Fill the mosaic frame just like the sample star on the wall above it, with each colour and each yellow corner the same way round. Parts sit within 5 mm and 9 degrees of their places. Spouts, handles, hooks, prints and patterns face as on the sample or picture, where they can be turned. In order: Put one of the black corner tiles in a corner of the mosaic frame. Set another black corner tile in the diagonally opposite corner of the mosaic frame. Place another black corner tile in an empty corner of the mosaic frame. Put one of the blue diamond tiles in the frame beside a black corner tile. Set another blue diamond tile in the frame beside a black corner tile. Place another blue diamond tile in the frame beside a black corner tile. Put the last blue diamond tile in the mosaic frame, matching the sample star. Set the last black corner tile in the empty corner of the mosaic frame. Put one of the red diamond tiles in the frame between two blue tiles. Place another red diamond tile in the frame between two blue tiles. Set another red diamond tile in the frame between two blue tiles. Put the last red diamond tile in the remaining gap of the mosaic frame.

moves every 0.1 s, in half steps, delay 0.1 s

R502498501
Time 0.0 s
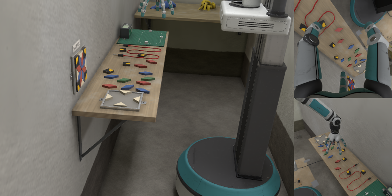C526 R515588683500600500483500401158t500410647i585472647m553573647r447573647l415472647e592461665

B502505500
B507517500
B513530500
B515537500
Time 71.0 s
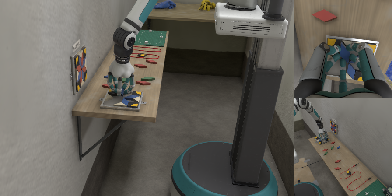C526 R477651578492597523557524421031t500478646i525492647m516521647r486518646l485495646e541514600

R503506503
Ri492501497m494493496r504500499
hold
hold
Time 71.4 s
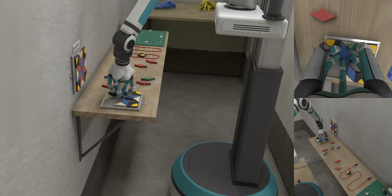C526 R477652578492597524557524421031t500478646i525492647m516521647r486518646l485495646e540516599

Rt500498500i501500500m501501500r499501500l499500500
R502498501
Rt500498500i501499500m501501500
Rt500498500i501499500m501501500r500502500l499499500
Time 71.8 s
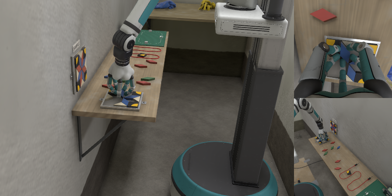C526 R477653578492597524557524421034t500476646i527492647m517522647r485518646l484495647e540516599

Rt500498500m500502500l499499500
Rt500498500i501499500r499501500
Rt500498500i501499500m500502500r499501500l499500500
Rt500498500m501501500r499501500l499500500
Rt500498500i501500500m501501500l499500500
Rt500498500i502500500m501501500r500501500l499499500
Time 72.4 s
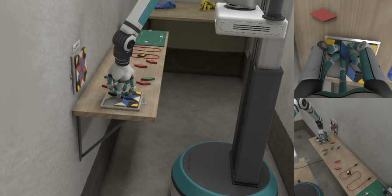C526 R477652578492597524557524421039t500472646i528491647m518524647r484521646l483494647e540516599

Rt500498500r500502500l499499500
Rt500498500m501501500l499500500
Rt500500501i498500500m499499500r498502501l490497500
R502492501
R501484504500502500500t500501500
R499478513500506500500
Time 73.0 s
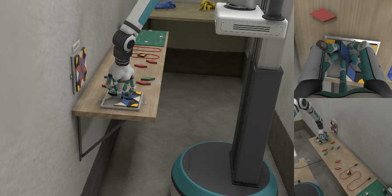C526 R477652578492597524557524421042t500470647i528491647m518524647r483523646l476492646e540515600

R497478526497512503500
R491480548493524504500
R484482569489534505500
R478488587487544504500
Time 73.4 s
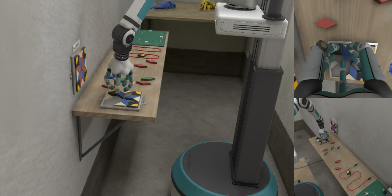C526 R476648584493597522548523416042t500471646i528491647m517524647r483523647l472491647e540511603

R477494598485550504500
R477496604485552504500
R475496604485552504500
R474500603486552502500
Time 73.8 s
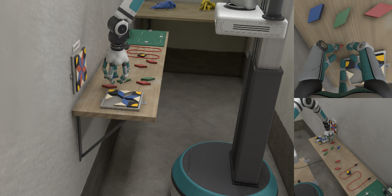C526 R471647604496599513515514402042t500471646i528491647m517524647r483523647l472491647e536507617

R476504600485550500500
R479510591487546499500
R483514580489540499500
R488516555494528500500
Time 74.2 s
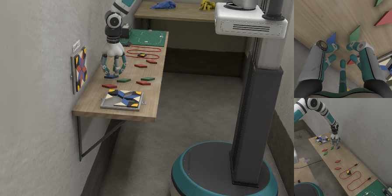C526 R466648625499600503478503403042t500471646i527491647m517524647r483523647l472491647e532507632

R493514533496518499500
R498510515
R502506506
hold
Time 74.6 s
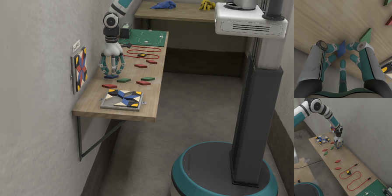C526 R464652633500600499463500407042t500471646i527491647m517524647r483523647l472491647e530511638

hold
hold
R501504502
R500512500
R500516500
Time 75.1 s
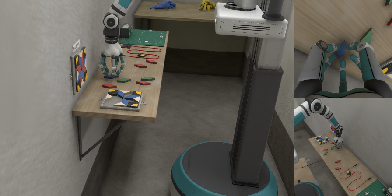C526 R464652633500600500463500407042t500471646i527491647m517524647r483523647l472491647e529512638

R502514501
R502510501
R502506501
R502502501500502500500
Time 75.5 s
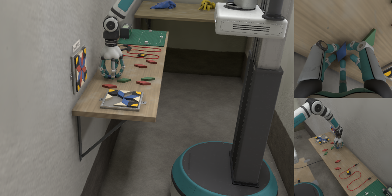C526 R463656633500600500463500407042t500471646i527491647m517524647r483523647l472491647e528514638

hold
hold
Rt500501500i498501500m498498500r502499500l502501500
Rt500504500i495502500m497495500r503496500l505502500
Ri495502500m497495500r503496500
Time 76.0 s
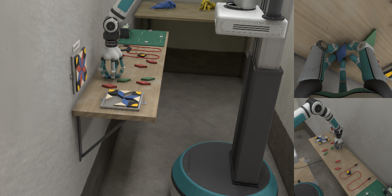C526 R463656633500600500463500407041t500471646i527491647m517523647r483523647l472491647e528515638

Rt500504501i495502500m496495500r503496500l505502500
Rt500499500i499500499m496495499r500499499l500500499
Rm496495499l500500499
Rt500499499m497495499
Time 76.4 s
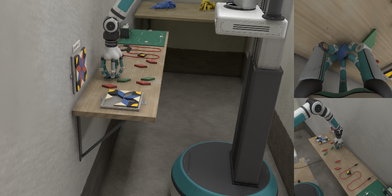C526 R463656633500600500463500407032t500474647i524493647m513518647r486521647l476492647e528515638

Rm497496500
Rm497496500
Rm499500500
Rt500504499i495502498m497496497r503496498l506502498
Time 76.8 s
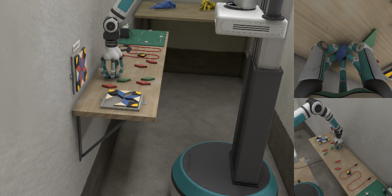C526 R463656633500600500463500407030t500472647i524492646m510513647r485521646l475491647e528515638

Rt500505498i494502497r504495497l507503497
Rr503496498
Ri497500499m497496497r501497499
Ri497499500
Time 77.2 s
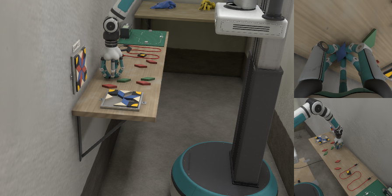C526 R463656633500600500463500407027t500473646i522494645m509513646r488519645l476492646e528515638

Rr500497500
Rr499497499
R501496502
R501488502
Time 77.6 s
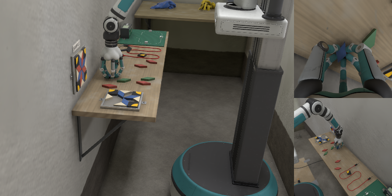C526 R463656633500600500463500407027t500473646i522494646m509513646r487519645l476492646e528515638

R502478499
R505468488501500502500
R507462471
R512466445499498502500t500504498i497498499m498496498r499497500
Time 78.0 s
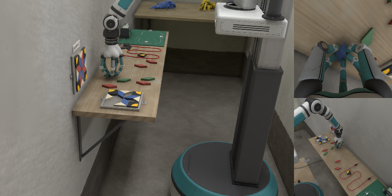C526 R463653632500600500463500407027t500473646i521494646m509513646r487519645l476492646e530512637

R513474420497498503500
R517484398497500505500
R518488385495498505500t500503499i497501498m498497498r502497498
R520494378495498505500i498502499
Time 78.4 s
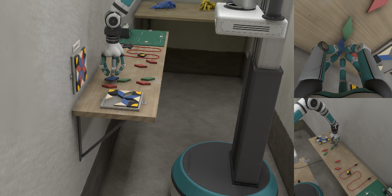C526 R466647615497600499463498407022t500477645i519492645m508510644r486517645l480494644e533507628

R520498378495500505500t500497502i503500502m502503503r500502502l496499503
R521500380496500507500t500500502i500500503m500501503r500500503l499499503
R521502382496498507500t500502501i499501502m500500502l501500502
R518504393495498505500t500504500i496502500m498497500r503497500l504501500
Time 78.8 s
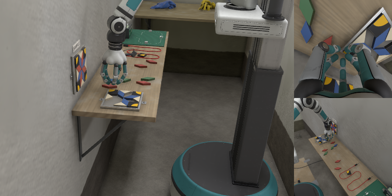C526 R469647588493600496464494407024t500476646i520493646m508511646r487517646l479493646e537507615

R516508408t500505500i494502500m497496500r504495500l505502500
R509506443497500503500m497496500l505502500
R505502480t500504500i495501500m497496500r503496500l505501500
Rt500504500i494502499m496495502r504495499l505502499
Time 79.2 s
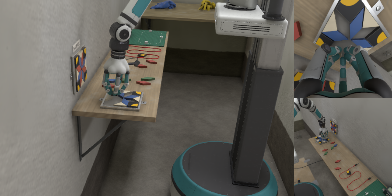C526 R472649569490599494465491407014t500481646i515495647m506508647r490513647l483495647e539511605

Rt500504500i494502499r504495499l505502500
R502498501500500500500t500504500i494502499r504495499l505502500
Rt500505500i494503499r504495499l505501500
Rt500505500i492504501r505494500l506502499
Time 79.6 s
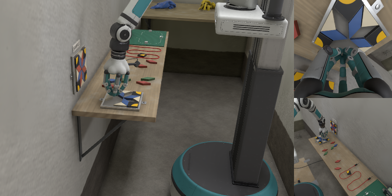C526 R472649568489599494465491407007t500485646i511495648m504506650r492510648l488496647e539511605

Rr505493501l506502502
R502496501t500498499i502500497m504505496r499502497l496499499
R502494501t500495499i507499496m507508496r496506497l493498497
R500492508t500492499i510498495m510513499r495508495l488497497
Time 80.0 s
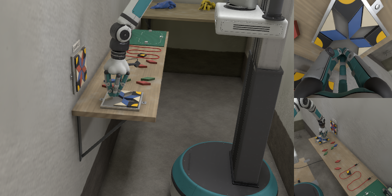C526 R472649568490599494465491407006t500487648i510496651m504507650r492510652l490497650e539511605

R498490521t500490500i512497498m509512499r494509498l487496499
R496490545501502498500t500489500i513496499m508511499r493510499l487496500
R492492569503504495500t500489500i513496500m507509499r493510500l488496500
R486494593502504493500t500490500i510497500m506508500r494508500l490497500
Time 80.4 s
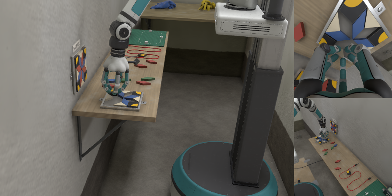C526 R471647573490599494464491407031t500476647i522493646m514519647r486519647l478493646e539509607

R482494609502504493500t500494500
R482498615504506493500r498503500
R484502616504506493500
R486506608505504495500
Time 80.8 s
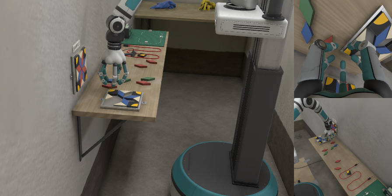C526 R468647595495600497461495408050t500467647i531490646m519527647r481526647l468490646e535508618

R487512597505504495500
R489516574
R493516550503502497500
R499512525
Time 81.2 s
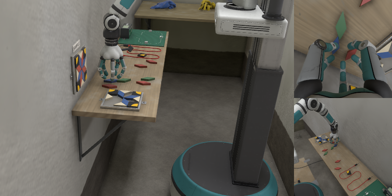C526 R465650615499600499458499409050t500467647i531490646m520527647r480527647l468490646e531510629

R501506510
R502502501
hold
hold
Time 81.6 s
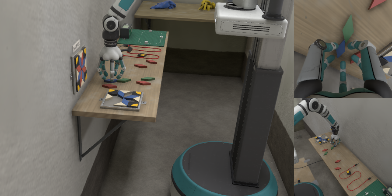C526 R464652619500600500458500409051t500467647i531490646m520527647r480527647l468490646e530512630

R502500501
R502506501498502501500
R502512501
R503516503500502500500
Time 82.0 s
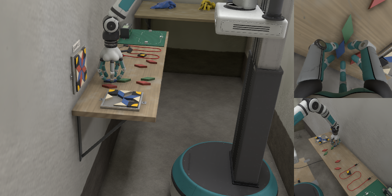C526 R464653619500600500457500410051t500467647i531490646m520527647r480527647l468490646e530512630

R502514501
R502510501
R502506501
R502502501
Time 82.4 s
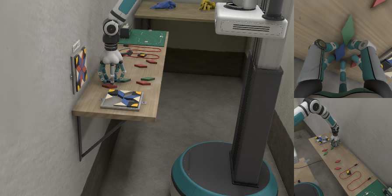C526 R465656619500600500456500410051t500467647i531490646m520527647r480527647l468490646e529515630

hold
R502498501
hold
Rt500502500i499500500m499498500r501499500l501500500
Rt500505500i496501500m497496500r503496500l504501500
Rt500505500
Rt500505500i496501500m497496500r503496500l504501500
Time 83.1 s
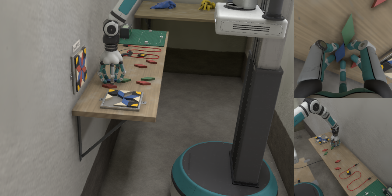C526 R465657619500600500456500410045t500470647i530490646m518525647r482525647l470490646e529515630

Rt500505500i496501500m497496500r503496500l504501500
Rt500505500i496501500m497496500r503496500l504501500
Rt500505500i496501500m497496500r503496500l504501500
Rt500500499i496501500m496496500r500499500l505502500
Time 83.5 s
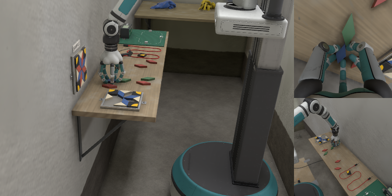C526 R465657619500600500456500410035t500475647i525492646m515520647r485522647l474491647e529515630

Ri496501500m496496500r499500499l499500500
Ri501500500m497495500l499500500
Rm497495499
Ri501499500m497495500
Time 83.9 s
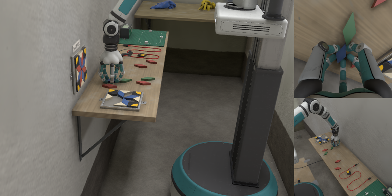C526 R465657619500600500456500410031t500474646i524493647m511515647r484522646l473491647e529515630

Rt500499501m497495500
Ri499500499m499499499l502501499
Rt500503498i494502497m497496496r503496498l507502497
Rt500505498i493502497m496496496r504495498l508503497
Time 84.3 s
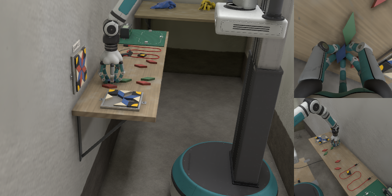C526 R465657619500600500456500410030t500473647i524492646m510512647r484522646l473491647e529515630

Rt500503498i496501498m497497497r503496498l506502497
Rt500502499i498500500m497497498r501498499
Rr500498500l506503498
Rr499498500
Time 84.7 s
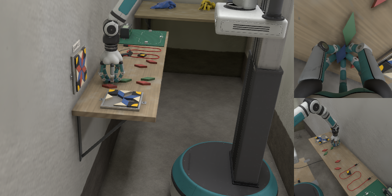C526 R465657619500600500456500410027t500475646i522494645m509512646r487520645l474491646e529515630

hold
R502496501i498499499
R502486501
R502476499
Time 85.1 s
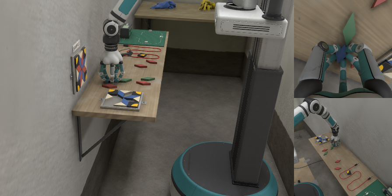C526 R465656619500600500456500410027t500475646i522494645m509512646r486520646l474491647e529515630

R503468489502500499500
R507462471504498499500
R511466443510496499500
R514474417513494496500
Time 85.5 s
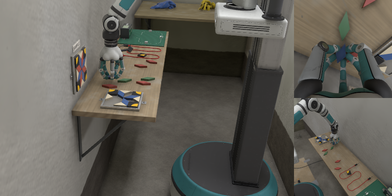C526 R465650614501600502457502410027t500475646i522494645m509512646r486520646l474491647e531511628

R516482394517492495500
R519490383519490495500
R522498378519490495500
R521502380517492495500
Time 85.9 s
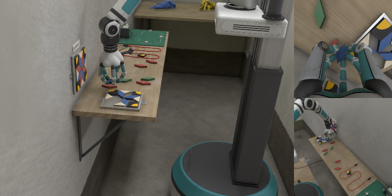C526 R469647591504599516463516408027t500475646i522494645m509512646r486520646l474491647e534514613

R520506391517492493500
R518510406515492494500t500502500i499498500m497498499r499497499
R513512434510496497500
R508510461504498499500
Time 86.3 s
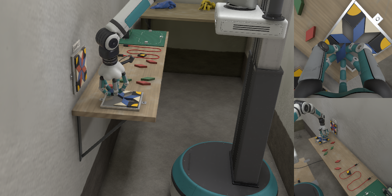C526 R472649568507596528470529409027t500474646i522493645m509512646r486520646l474491647e538528598

R504506484502498499500
R503504497
hold
hold
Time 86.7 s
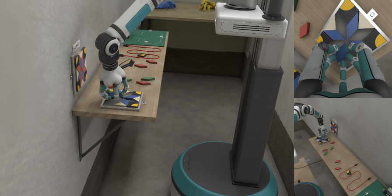C526 R472651565507595530470531410027t500474646i522493646m509512646r486520645l474491647e539534594

hold
R502500501498500501500
R502502501
R502504501
R502506501
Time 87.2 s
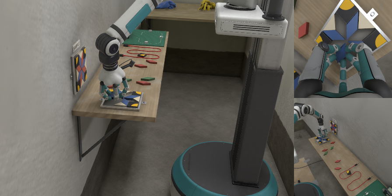C526 R472651565507595529470530409027t500474646i522493646m509512646r486520645l474491647e539534594

R502506501
R501502502m498498498r498498500l506504497
R501500502
hold
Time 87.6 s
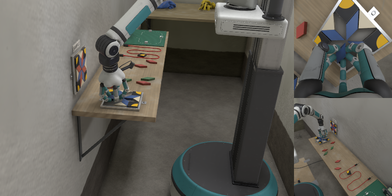C526 R472653565507595529470530409027t500474646i522493646m509512646r486520645l474491647e538536594

hold
Rt500498500i501500500m501501500r499501500l499500500
hold
Ri501499500m501501500r499501500
Rt500498500i501499500m500502500r499501500l499500500
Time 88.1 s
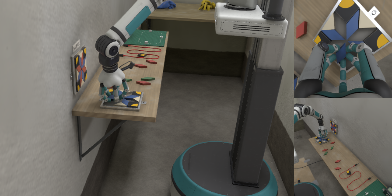C526 R472653565507595529470530409030t500473647i523493646m511513646r485521646l474491647e538536594

Ri501499500m501501500l498500500
Rt500498500m501501500r499501500
Rt500498500i501500500m501501500r499501500
Ri501500500l498500500
Rt500498500i501500500m501501500r499501500
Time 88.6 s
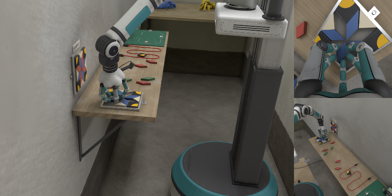C526 R472653565507595529470530409034t500470647i524492646m512514646r484522646l473491646e538536594

Ri501500500m501501500r499501500
Rt500498500i501500500m501501500r499501500
Rm501501500r499501500l499499500
R502496501t500501500i505498501m506510501r498502501
R502490501t500498500i508497501m508512501r497505501l495499501
R503484503t500494500i510496501m509514501r495507501l493498501
